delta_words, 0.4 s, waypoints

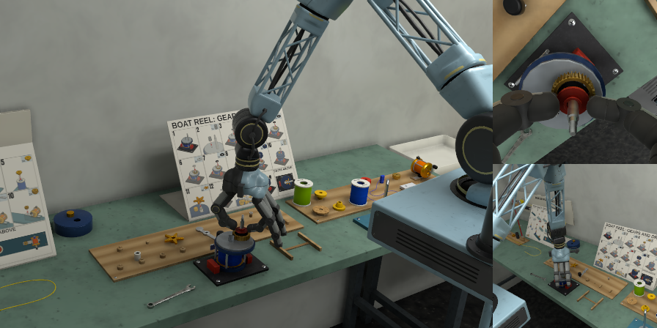R 46 827 1481, 0 100 -1, 98 0 -22, 25, tips 0 -27 158, 30 101 173, 0 21 160, -30 100 174. Base. Camera 926, 3 40 92, 100 -7 0

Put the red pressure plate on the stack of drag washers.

R right 1 down 8 tipaway 0 open 2t500499500i500501500m500501500r500501500 B500500500
